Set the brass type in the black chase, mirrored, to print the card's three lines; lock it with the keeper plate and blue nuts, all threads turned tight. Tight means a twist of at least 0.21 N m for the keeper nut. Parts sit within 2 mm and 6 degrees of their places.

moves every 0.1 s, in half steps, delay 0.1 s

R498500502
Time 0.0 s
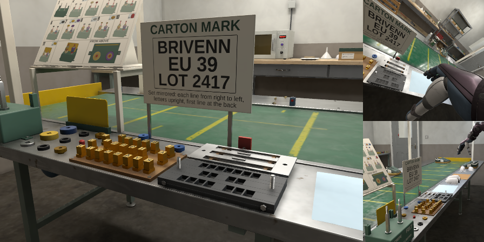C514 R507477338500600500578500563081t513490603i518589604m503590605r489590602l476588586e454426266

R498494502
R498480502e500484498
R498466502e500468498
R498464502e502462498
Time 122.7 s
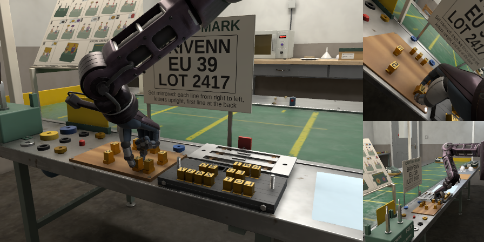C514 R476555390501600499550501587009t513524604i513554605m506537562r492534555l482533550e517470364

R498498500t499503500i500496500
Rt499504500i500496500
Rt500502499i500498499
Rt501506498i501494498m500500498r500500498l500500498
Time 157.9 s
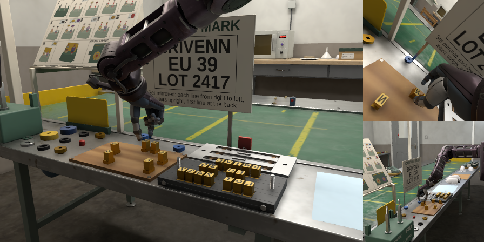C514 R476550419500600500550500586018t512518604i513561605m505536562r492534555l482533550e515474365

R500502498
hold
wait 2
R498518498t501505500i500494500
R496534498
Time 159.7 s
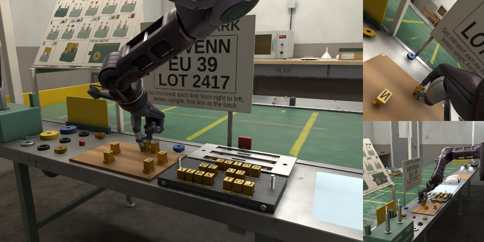C514 R476555419500600500550500586005t513526605i513550606m505537559r492534552l483533547e515477365

R498458498m500500497r500500498l500500498
R500452496
R518460482496500498500
R539476465490500494500e518444482
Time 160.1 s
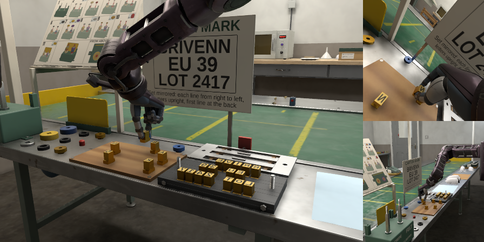C514 R477547418500600500550500586005t513526605i513550606m505537555r492534550l482533545e517471364

R561490448486500492500r500501499l500501499e529446471
R576494436484500490500
R582498430484500490500
R582500428484500488500
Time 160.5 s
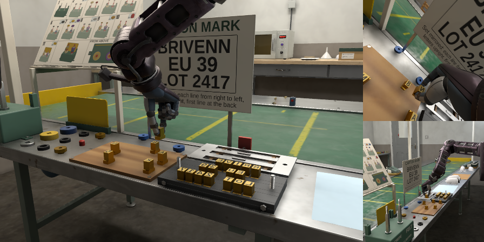C514 R490544407506599491550505586005t513526605i513550606m505537555r492534549l482534544e525463355

R580500430482500488500
R578502432482500488500
R565508444486500490500
R547514457490500494500
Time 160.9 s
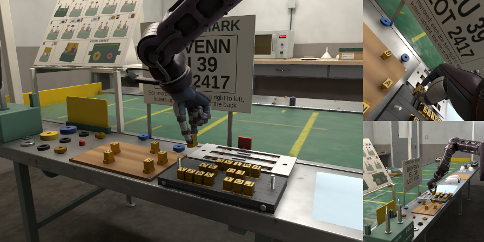C514 R508545392514597480551510585005t513526605i513550606m505537555r492534549l482534544e533460344

R525512479494500496500
hold
R498500500
hold
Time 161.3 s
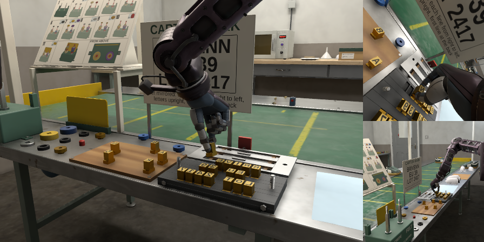C514 R513547388516596477551512585005t513526605i513550606m505537555r492534549l482534544e534461342

hold
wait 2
R498498502
hold
hold
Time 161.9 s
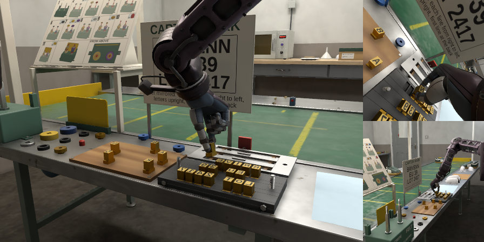C514 R513547388516596477551512585005t513526605i513550606m505537555r492534549l482534544e534461342

hold
R498514500
R498530502
R498530502
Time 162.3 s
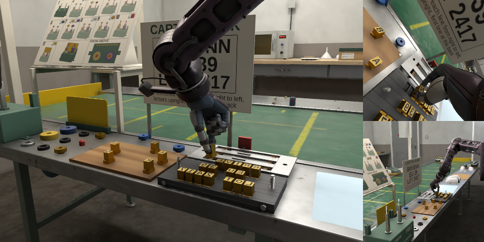C514 R513550389516596476551512585005t513526605i513550606m505537555r492534549l482534544e534463343

R498520502
R496510502
R496504504504498502500
R500502500514498508500e521518467
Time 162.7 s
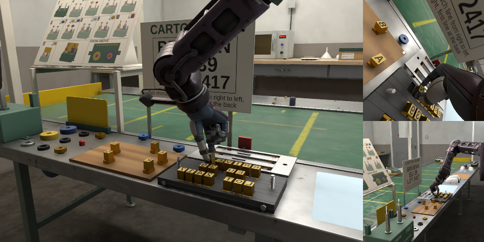C514 R512553389516596477551512585005t513526605i513550606m505537555r492534549l482534544e534466344

R504504492526500517500e540544427
R506508486533500523500
R506510486531500523500e537562399
R502506492520500515500e522544431
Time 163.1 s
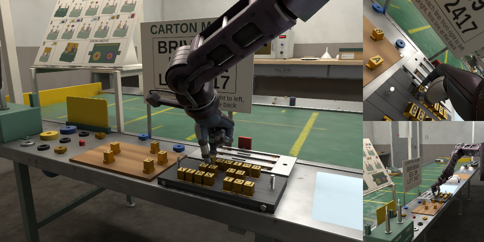C514 R513555388502600497549502587005t513525605i513550606m505537555r492534549l482534544e542475328

Re509524466
R498500500502500500500
hold
hold
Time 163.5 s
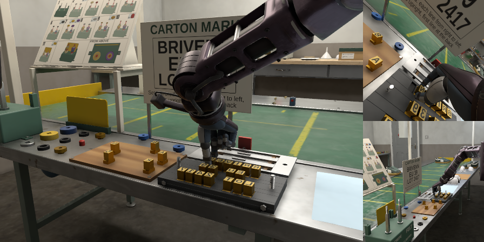C514 R514555388500600500550500587005t513525605i513550606m505537555r492534549l482534544e543478323

R498498500t500504499i501496499
Rt499500500i500499500
R496496502t500498500i500502500
R498494500t500496500i499504500
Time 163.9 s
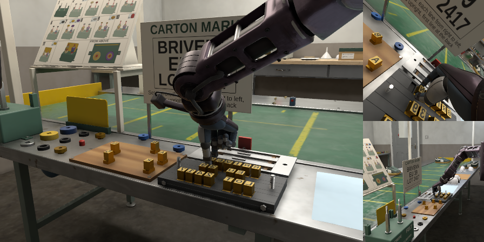C514 R513555388500600500550500587007t512524605i513551606m505537555r492534549l482534544e543478324

R498486500t500490500i499512499m500500502r500500502l500500501
R498476500t500492500l500500502
R498470500t500497499i500507499l500499503
R494468502m500500502r500500502l500500503
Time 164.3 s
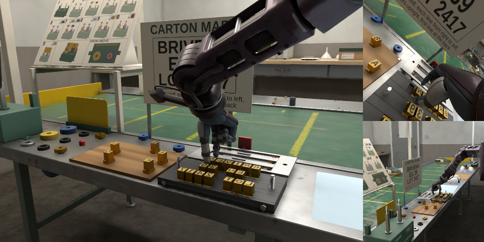C514 R513551388500600500550500587020t512516605i512561606m505537557r492534551l482534546e543476323

R474476511i500499500m500500505
R447486525t500501500i500499500l500500501
R419496540m500500502r499500502l500500501e472506583
R403498547m500500502l500500501e457506603
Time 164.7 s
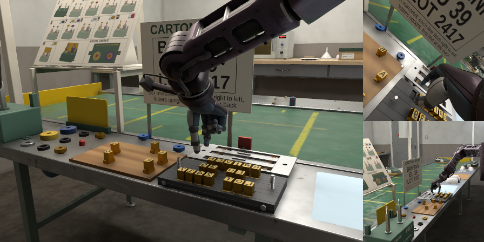C514 R504547392500600500550500587018t513518604i512561605m505537561r492534553l482534548e540475332

R393498551m500500501l500500501e439490618
R391500551r500500502e423470624
R393500551
R395500551
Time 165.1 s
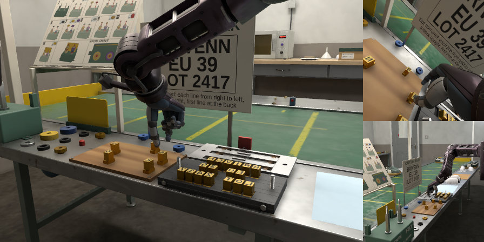C514 R483547403500600500550500587018t513518604i513561605m505536562r491534555l482534549e525472356

R395500551
R399500549
R413508542
R435516528
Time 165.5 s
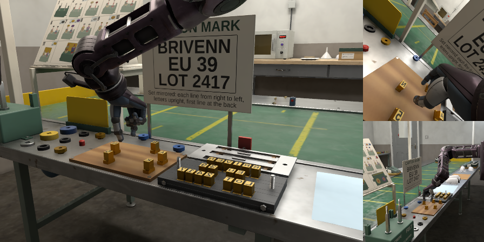C514 R463548413500600500550500587018t513518604i513561605m505536562r491534555l482534549e509476369

R466512515e445462535
Re463450521
hold
hold
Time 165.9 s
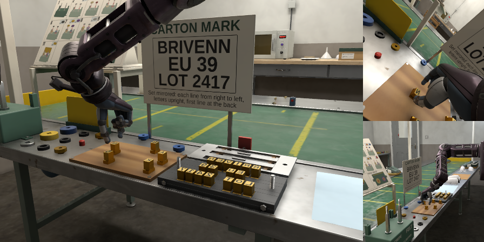C514 R458550415500600500550500587018t513518604i513561605m505536562r491534555l482534549e501471374

hold
hold
R498518498t500505500i500495500l501499501
R496536498
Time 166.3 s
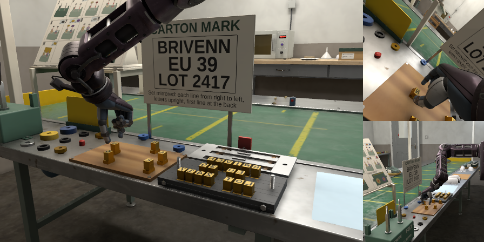C514 R458551415500600500550500587017t513519604i513560605m505536562r491534555l482533549e501472374

R496530498i500495500
Rt500504500i500494500
R498500500t500504500i500495500
Ri501494500
